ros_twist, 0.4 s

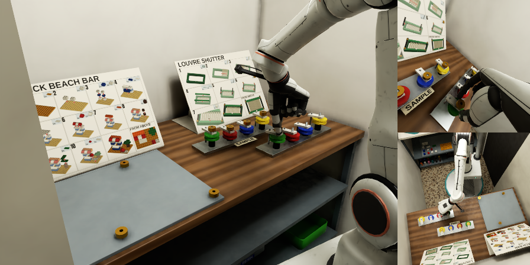R 582 -206 917, 0 -1 -100, 37 -93 1, 12, tips 8 42 177, 35 86 179, 10 63 99, -14 59 88, -31 58 80. Base. Camera -155 471 1330, 81 -41 -41, -45 -89 -1

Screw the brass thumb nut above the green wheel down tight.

twist: {linear: {x: 0.000, y: 0.000, z: 0.000}, angular: {x: 0.00, y: 0.00, z: 0.00}}
gripper: {position: 0.000}
thumb: {thumb_x: 0.024, thumb_y: 0.033, thumb_z: -0.003}
index: {index_x: -0.014, index_y: -0.032, index_z: -0.008}
middle: {middle_x: 0.000, middle_y: 0.000, middle_z: 0.000}
ring: {ring_x: 0.000, ring_y: 0.000, ring_z: 0.000}
little: {little_x: 0.000, little_y: 0.000, little_z: 0.000}
cmd_vel: {linear: {x: 0.000, y: 0.000}, angular: {z: 0.000}}
